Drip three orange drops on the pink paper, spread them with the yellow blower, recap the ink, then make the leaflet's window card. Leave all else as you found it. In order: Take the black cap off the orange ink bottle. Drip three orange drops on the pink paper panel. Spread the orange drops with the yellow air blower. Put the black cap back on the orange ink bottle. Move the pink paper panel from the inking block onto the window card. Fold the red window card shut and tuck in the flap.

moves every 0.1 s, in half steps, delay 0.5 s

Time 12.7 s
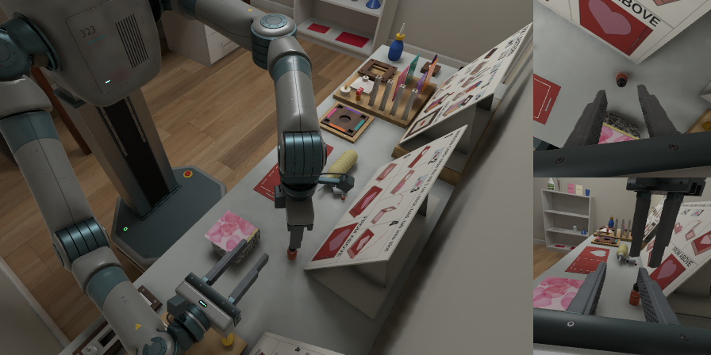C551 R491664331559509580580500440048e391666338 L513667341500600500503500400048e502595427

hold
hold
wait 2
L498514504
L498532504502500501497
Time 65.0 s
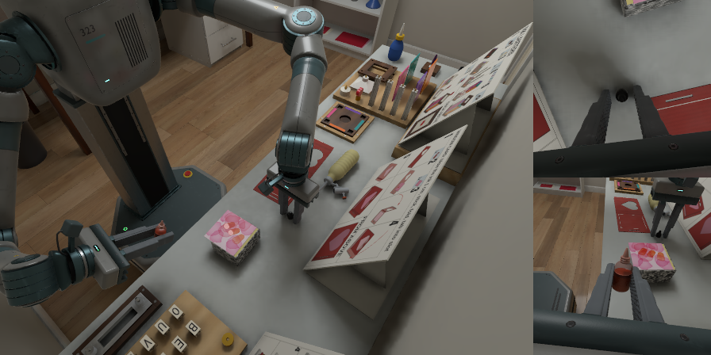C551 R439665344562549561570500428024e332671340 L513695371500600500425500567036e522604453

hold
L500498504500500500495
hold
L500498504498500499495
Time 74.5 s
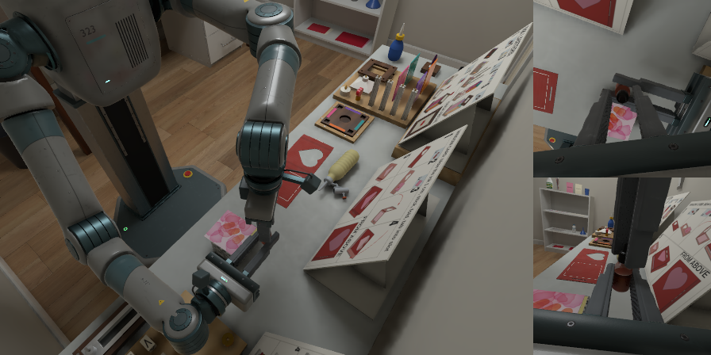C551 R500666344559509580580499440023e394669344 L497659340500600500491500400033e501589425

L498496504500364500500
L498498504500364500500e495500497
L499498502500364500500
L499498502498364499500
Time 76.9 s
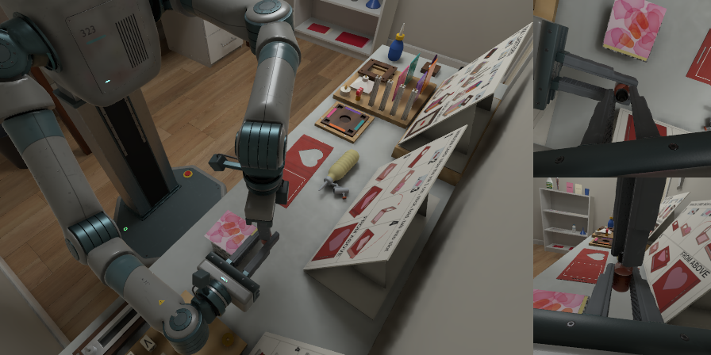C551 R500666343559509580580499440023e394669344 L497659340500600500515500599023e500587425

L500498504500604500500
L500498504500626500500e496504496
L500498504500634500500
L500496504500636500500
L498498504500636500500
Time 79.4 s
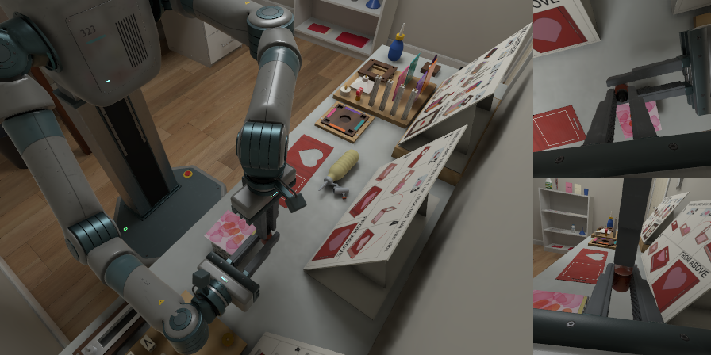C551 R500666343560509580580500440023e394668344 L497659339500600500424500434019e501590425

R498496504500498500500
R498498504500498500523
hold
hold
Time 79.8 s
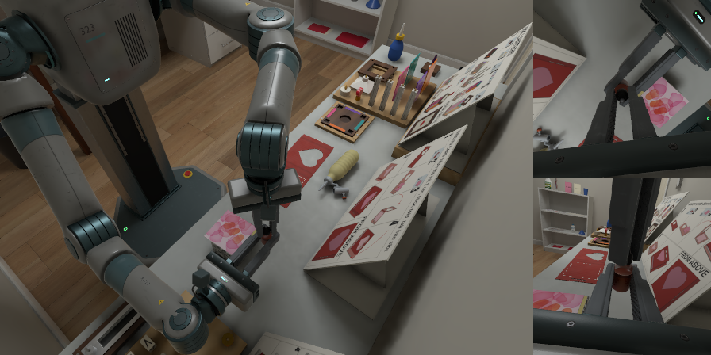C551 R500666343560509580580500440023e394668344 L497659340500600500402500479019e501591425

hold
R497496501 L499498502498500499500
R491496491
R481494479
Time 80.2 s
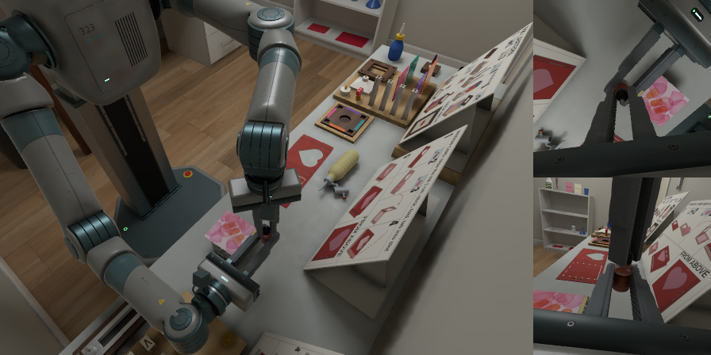C551 R500666344559509580580500440038e394668344 L497659340500600500402500480019e501591425

R467492459
R456492445 L500498504
R456492445 L517506506500494500500
R465492458 L538518508500488500500
R480494477 L567538509500478500500
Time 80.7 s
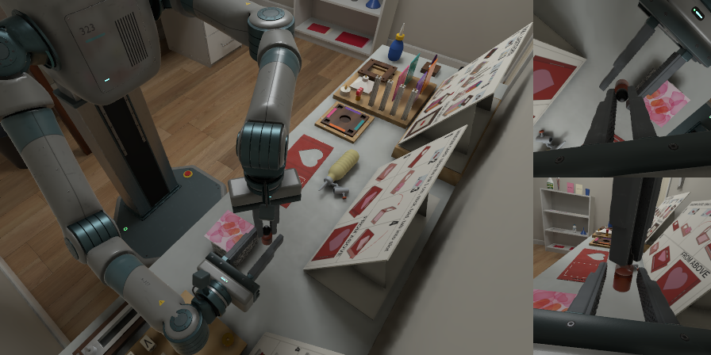C551 R499666343559509580581500441046e394668344 L497659340500600500402500480019e501591425

R491496491 L584556511500472500500
L573578510500466500500
L549596509498466499500
L522592504499472497500
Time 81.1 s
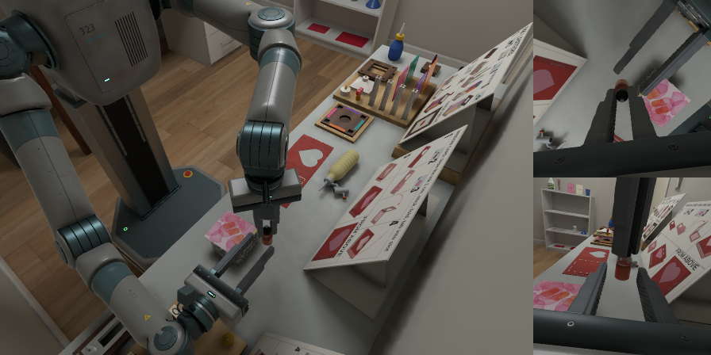C551 R493665335559509580580500441046e391665339 L498659340500600500402500479019e501591426

L507578504499482497500
L501552503499490497500
L500532504
hold
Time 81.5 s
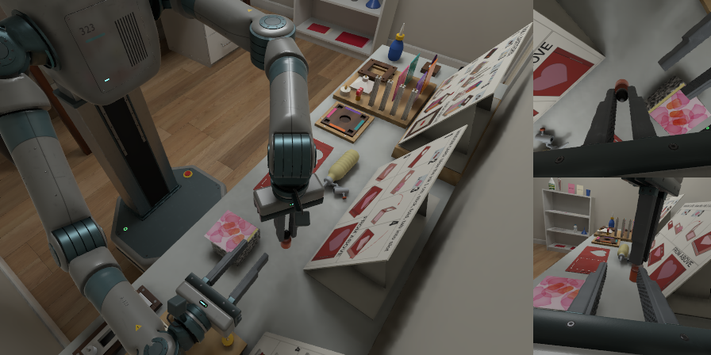C551 R491665331559509580580500441046e390664337 L510668341499600500406499465019e501596426

L500504504500500500525
hold
hold
hold
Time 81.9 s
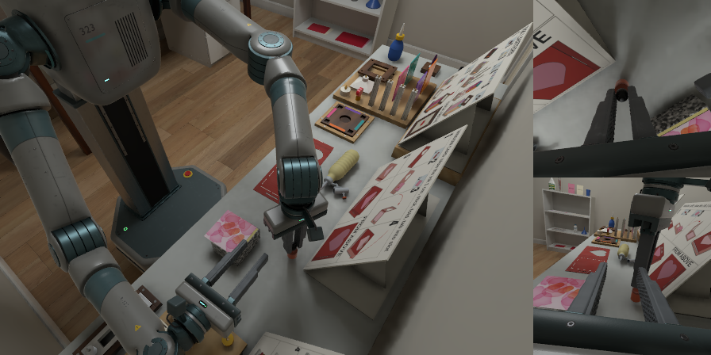C551 R491665331559509580580500441046e390664337 L513682341500600500412500453019e500605425

hold
hold
hold
L498482504
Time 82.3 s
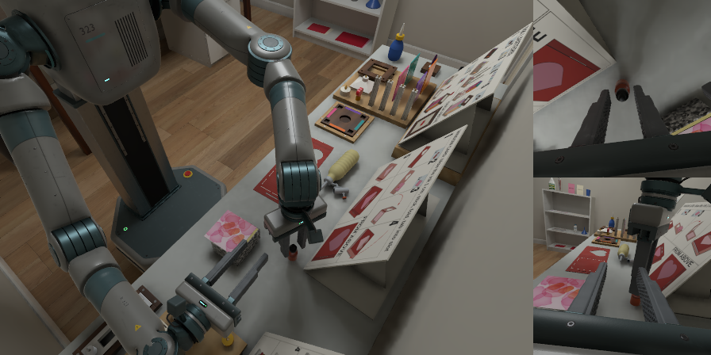C551 R491665331559509580581500441046e390664337 L513684341500600500412500453044e499606425

L498462504e500474496
L498432504
L500412504
L500414504
L498430504
L498458504
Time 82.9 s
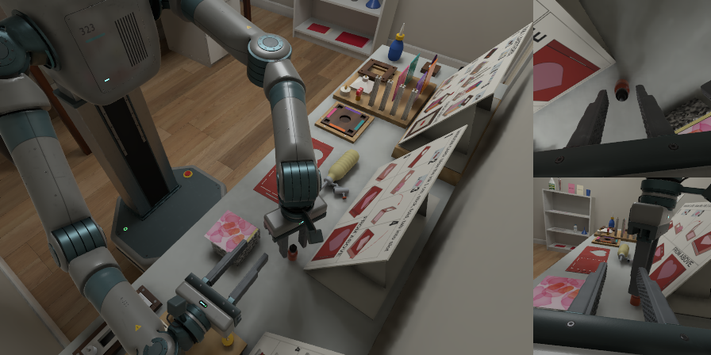C551 R491665331559509580581500441046e390664337 L513683341500600500412500453044e499606425

hold
hold
hold
hold
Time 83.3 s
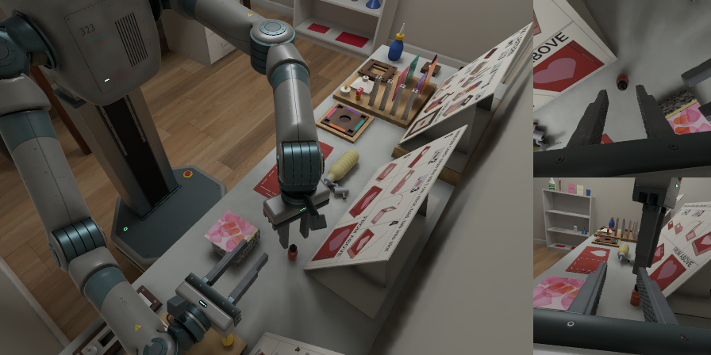C551 R491664331559509580581500441046e390664337 L513670341501600500412501453044e501598426

R498492504 L498494504
R498484504e508482502 L498484504e494488495
R499474502e508472502 L498474504e494476495
R500472504e509468500 L498472504e494474495
R500482504e507478499
L500492504
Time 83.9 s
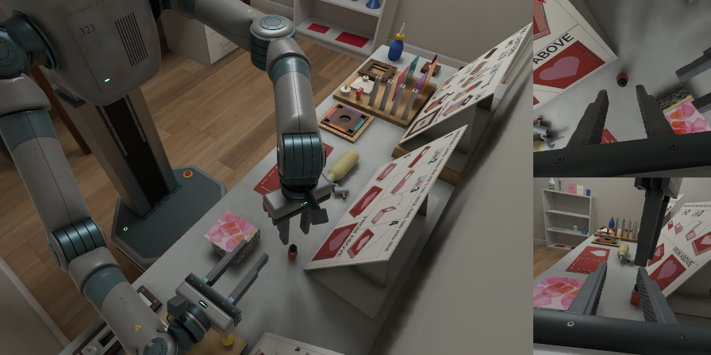C551 R491665331559509580581500441046e390664337 L513667341500600500412500453044e502595426

hold
hold
hold
hold
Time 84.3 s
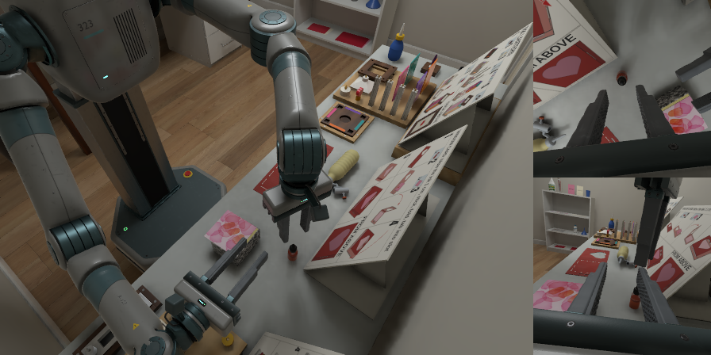C551 R491661331559509580580500441046e390661337 L513664341500600500412500453044e502592426

B498500500
B490497503
B478493508
B464490512
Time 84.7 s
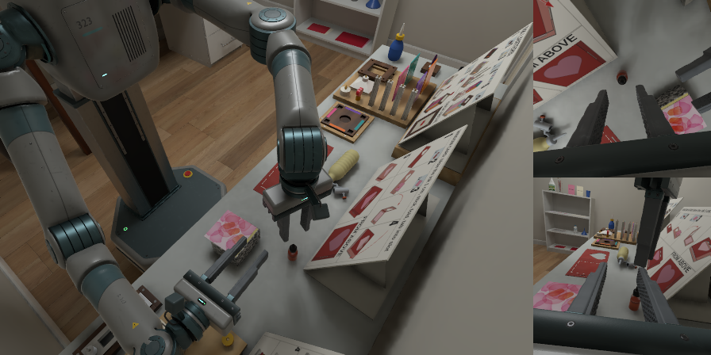C551 R491661331559509580581500441046e390660337 L513663341500600500412500453044e502591426

B453487515
B445484517
B443483519
B444484518
B450485517
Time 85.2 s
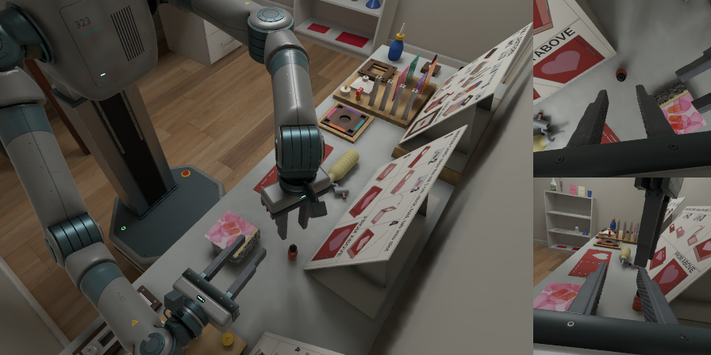C551 R489661334558509581581500442046e387660339 L511664344500600500413500452044e498591429

B459488514
B471492510
B485496505
hold
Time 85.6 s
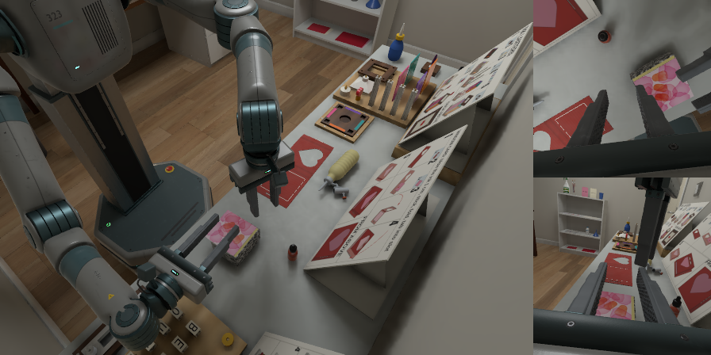C551 R472660348554509584584499446046e371660348 L494663359501600500415501447044e478591443

hold
hold
hold
hold
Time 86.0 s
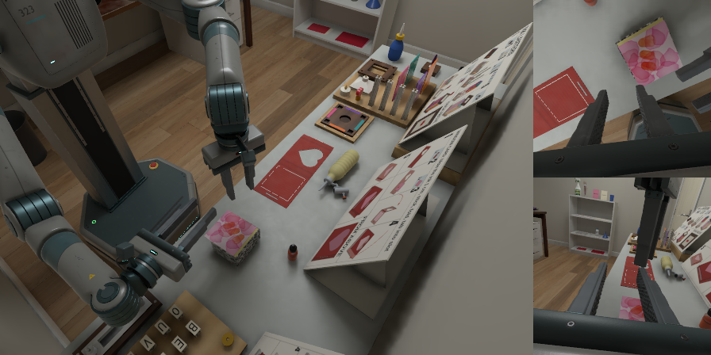C551 R459660359551509586586499449046e359660354 L480663371501600500417501444044e461591454

hold
hold
hold
hold
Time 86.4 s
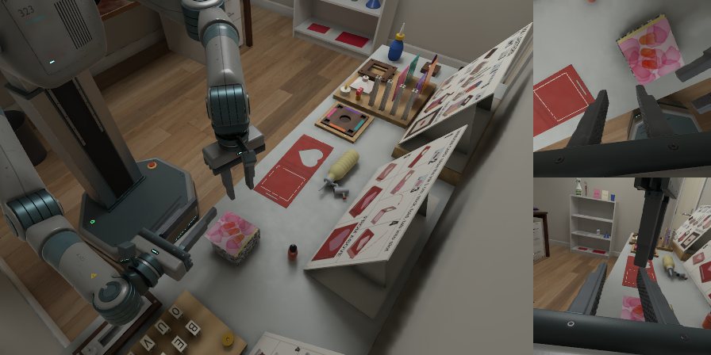C551 R460661359550509586586500449046e359660355 L481664371500600500417500444044e460591454

hold
R499498502
R502504492494500504500 L496500503494494499500
R507512477487502509500 L496502500487488500500
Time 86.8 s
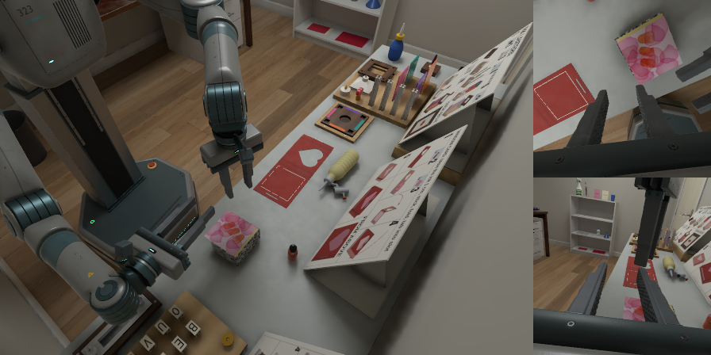C551 R459661359550509586586500449046e358660355 L480663371500600500417500444044e460591455

R511520456477504515500 L492506498478480500500
R515528438470506519530 L490508497469474500500
R512528417468506520500 L487508496464472500500
R509526402471506517540 L485508495462470499500
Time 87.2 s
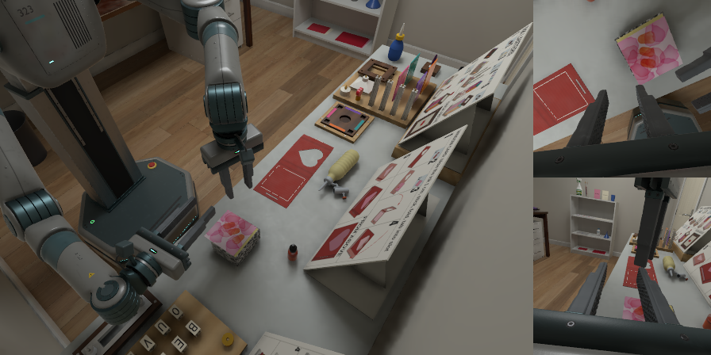C551 R459661359550509586586500450046e359660355 L480663371500600500417500444044e460591455

R505530400477506515532 L485508495462468501500
R504542415480506513500 L486506493462468501500
R511568452481508511500 L487506494462468501500
R515590487484508510500 L488506496462468501500
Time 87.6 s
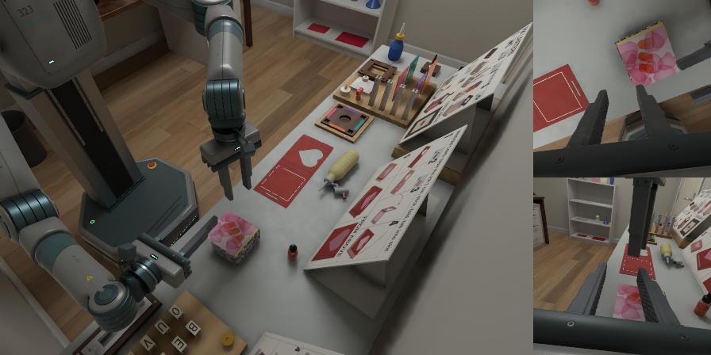C551 R461664353551521584586500448061e360655350 L479664370502599490423495436044e466593462

R517594511487506509500 L488506496462468499500
R513576518489504508500 L488506496462468499500
R508546515491504504500 L488504496462468499500
R502522510495502502500 L486504497462468499500
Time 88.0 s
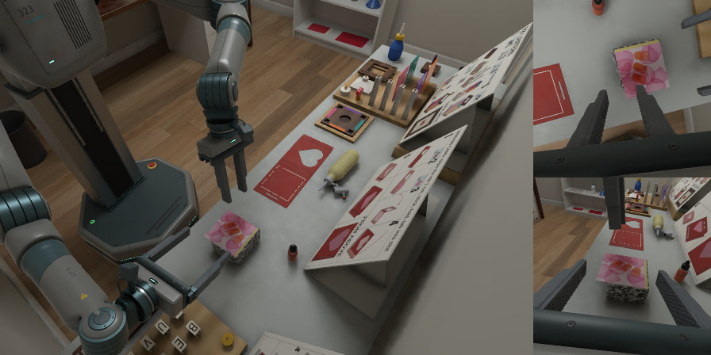C551 R463670337550537578584500446108e367641343 L477666369506595469436480426044e474598475

L480500499464468500500
L474500498466466501500
L468498502469464504500
L461494503470462505500
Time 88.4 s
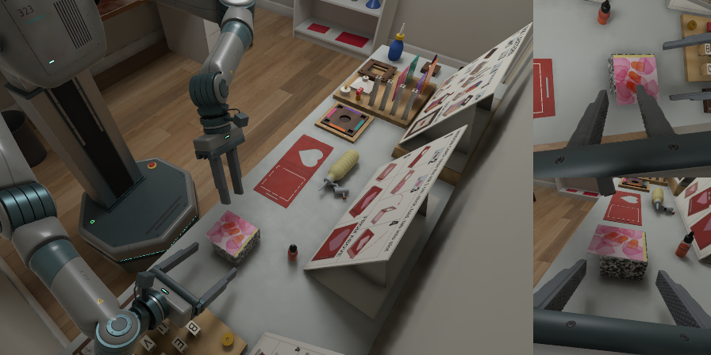C551 R466684335551545573582500443108e371639344 L476667368515586451450464421044e477604485

L452488503471462508500
L445486504473460509500
L438486507477458511500
L433486509479458512500
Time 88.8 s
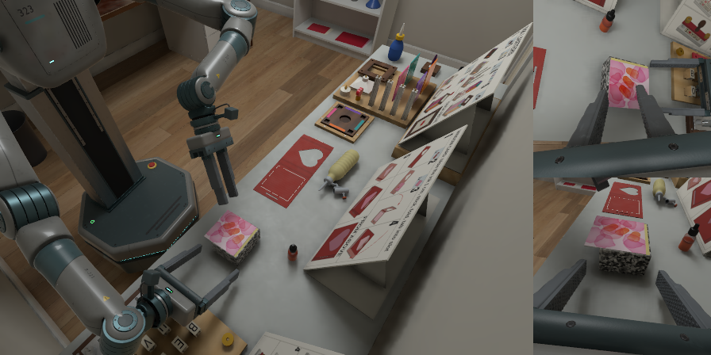C551 R466688336551547572582500442108e370640345 L473668367525575438465448422044e477614491

L431486508480458513500
R498496504 L437490506480458513500
L449502504480456513500e443554449
L464514500479456514500e443552454
